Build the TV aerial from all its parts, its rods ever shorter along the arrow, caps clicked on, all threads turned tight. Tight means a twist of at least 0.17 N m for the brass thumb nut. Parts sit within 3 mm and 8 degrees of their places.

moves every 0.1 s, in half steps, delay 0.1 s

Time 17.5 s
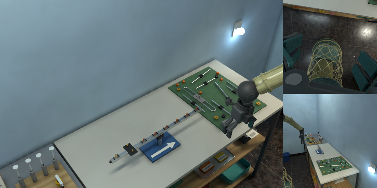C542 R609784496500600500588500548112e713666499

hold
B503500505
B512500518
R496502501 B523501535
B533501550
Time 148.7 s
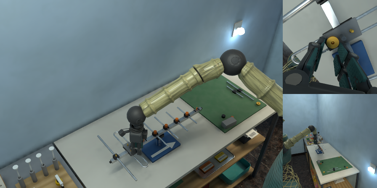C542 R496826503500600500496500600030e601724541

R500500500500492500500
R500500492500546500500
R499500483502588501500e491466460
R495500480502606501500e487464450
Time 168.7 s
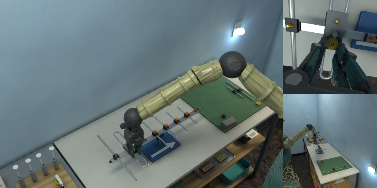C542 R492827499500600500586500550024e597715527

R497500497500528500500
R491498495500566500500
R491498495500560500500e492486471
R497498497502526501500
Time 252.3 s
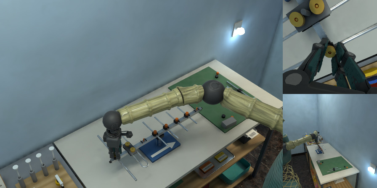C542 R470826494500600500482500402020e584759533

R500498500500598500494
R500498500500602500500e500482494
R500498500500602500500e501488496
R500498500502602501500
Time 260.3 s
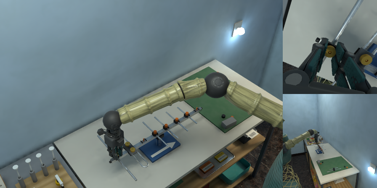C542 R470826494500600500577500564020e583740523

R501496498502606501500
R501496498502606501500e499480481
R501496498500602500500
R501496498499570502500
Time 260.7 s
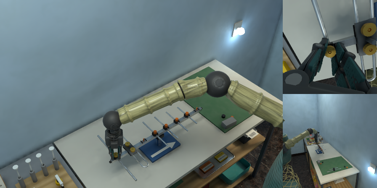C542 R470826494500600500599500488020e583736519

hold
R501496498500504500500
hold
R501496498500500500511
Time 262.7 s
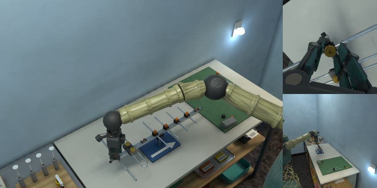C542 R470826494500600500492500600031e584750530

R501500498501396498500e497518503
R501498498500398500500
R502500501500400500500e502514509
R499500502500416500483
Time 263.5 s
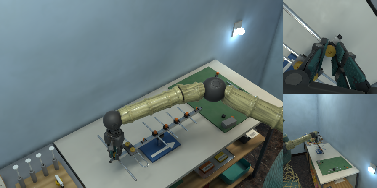C542 R470826494500600500413500549020e584753531

R501498498500602500500
R501498498500600500500e500482492
R500498500500566500500
R500498500500526500504
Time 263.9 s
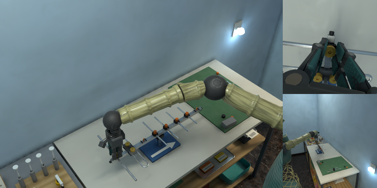C542 R470826494500600500466500594021e584749529

hold
hold
hold
hold
R501498498500542500500
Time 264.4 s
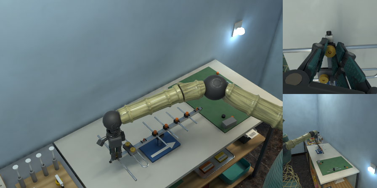C542 R470826494500600500470500595020e584749529

R501498498500574500500e504486495
R501498498502554501500
R501498498500522500490
R501498498500506500500
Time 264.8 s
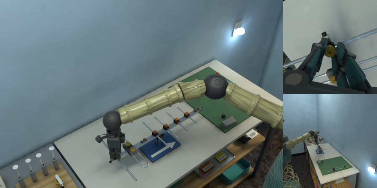C542 R470826494500600500506500600021e584747528

hold
hold
hold
R501498498500500500510
hold
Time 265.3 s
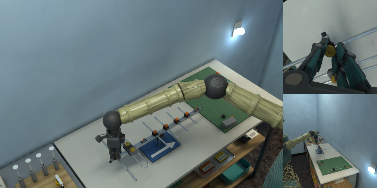C542 R470826494500600500507500600021e584746528

hold
hold
R499488502
R502466501
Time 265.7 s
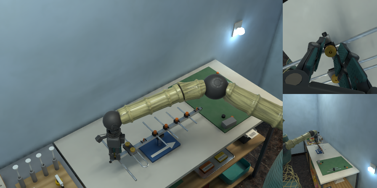C542 R470825494500600500507500600031e584746527

R517448507500498500522e516470515
R542444521500494500500e537460544
R568456539500490500500e556454571
R587480546500490500500e569460585
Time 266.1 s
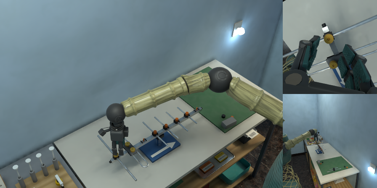C542 R478814498500600501502499600053e591737536

R594496548498490499500
R598502549499490498500
R598500551501490498500e579474577
R600500550499490498500e582484576
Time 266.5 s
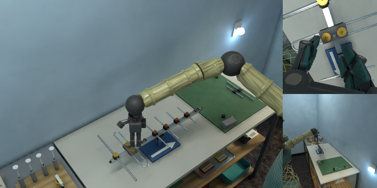C542 R499814509499600501495499600053e608730554

R598502551499490498500e584484570
R598502551501488498500e585486565
R598502549501488498500e586488561
R598502549499490498500e590492557
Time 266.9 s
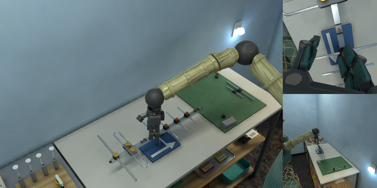C542 R521814520499600501486499599053e628726569

R598502549499490498500e591494554
R598506549499490498500e593498552
R598508551501490498500e594502548
R598512551501490498500e595506545
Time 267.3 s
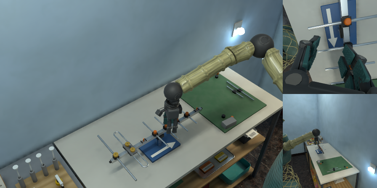C542 R542814531499600500479499598053e648726580

R596514549499490498500e596510541
R596518549499490498500e598514537
R596522549501490498500e598520535
R596522549501490498500e599522531
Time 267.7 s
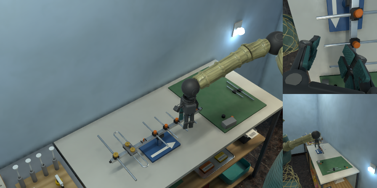C542 R563818542499600500471500596053e671729589

R594526548501490498500e599520525
R594530548501490498500e600530523
R592532548501490498500e601534519
R592536548501490498500e600536515
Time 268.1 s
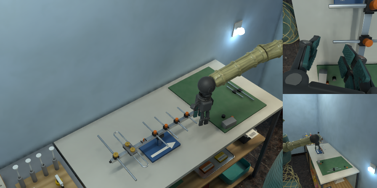C542 R584824553499600500464500593053e694735594

R591536545501490498500e599540510
R589538545501490498500
R589540545501490498500
R589540545501490498500
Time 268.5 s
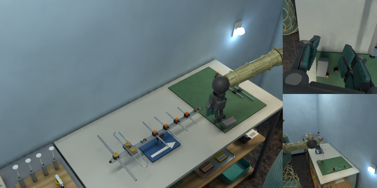C542 R604833563500600500457500590053e717744595

R589538545500490500500e605550489
R587538544500490500500e604556485
R577534537501490498500e586548483
R555524526501494498500
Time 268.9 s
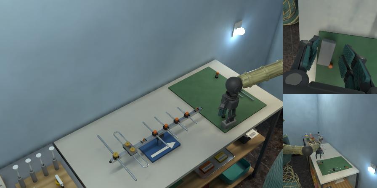C542 R623841573499600500450500586053e739755592

R531514515501496498500
R511504505
R502500501
hold
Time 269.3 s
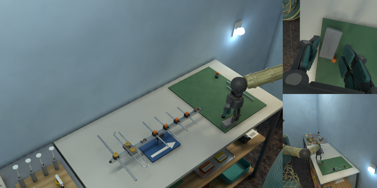C542 R627843575500600500448500585053e744758591

hold
hold
hold
R499498498
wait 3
R497514497
R495528496
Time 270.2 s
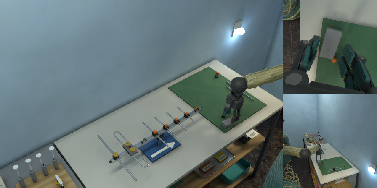C542 R627844575500600500448500585053e743757591

R496534499
R498534499
R499530498
R499526498
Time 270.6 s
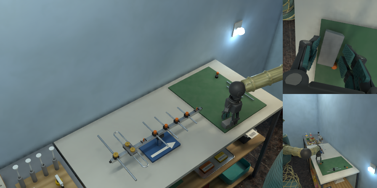C542 R626852575500600500448500585053e740758592

R500514500
R500504500
hold
R499498498500500500460
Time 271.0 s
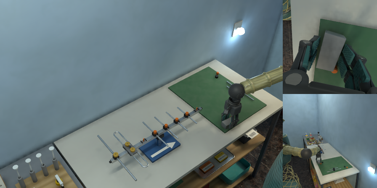C542 R626854575500600500448500585053e740759592

R498498499500500500460
R500500500500500500460
R500500500500500500490
R501500498500500500490
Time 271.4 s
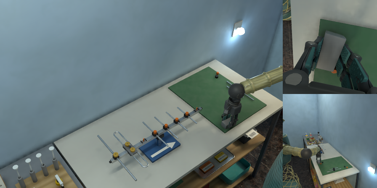C542 R626854575500600500448500585039e740759592

R501500498500500500490
hold
hold
R498500499
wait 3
R498480499
R495458496e503494497
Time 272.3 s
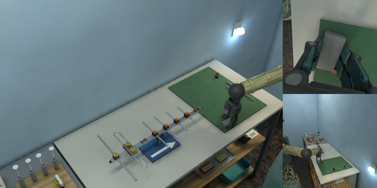C542 R626852575500600500448500585039e740758592

R475446486500504500500e482484503
R452444478500508500500
R431446472501518498500
R420446466500526500500
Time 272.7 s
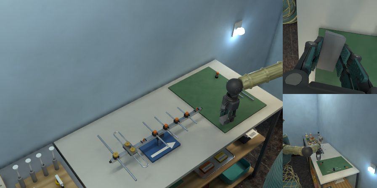C542 R617840571500600500455500589039e731751594

R416446465500528500500e410452509
R417448463500530500500e413454506
R414450465499530502500e410456501
R413450464499530502500e409456496
